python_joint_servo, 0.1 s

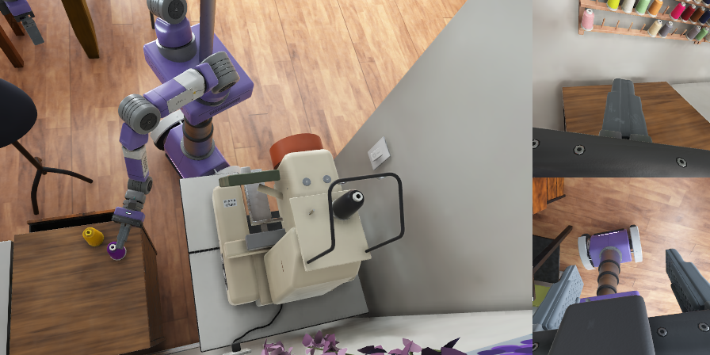R joints -8 25 8 68 -23 92 16, 484 -173 571, 0 0 -100, 0 -100 0, 94. L joints 1 75 -36 92 -146 66 6, 598 456 230, 73 68 -9, 68 -73 0, 0. Torso joints 365. Camera 531 816 1513, -36 -21 -91, -79 58 18
right.servo_j([-0.143, 0.437, 0.144, 1.192, -0.397, 1.614, 0.278])
right.gripper.move(0.094)
left.servo_j([0.010, 1.304, -0.627, 1.600, -2.553, 1.149, 0.097])
left.gripper.move(0.000)
torso.move(0.365)

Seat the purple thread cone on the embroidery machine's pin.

left.servo_j([0.000, 1.368, -0.605, 1.618, -2.551, 1.219, 0.126])
left.gripper.move(0.040)
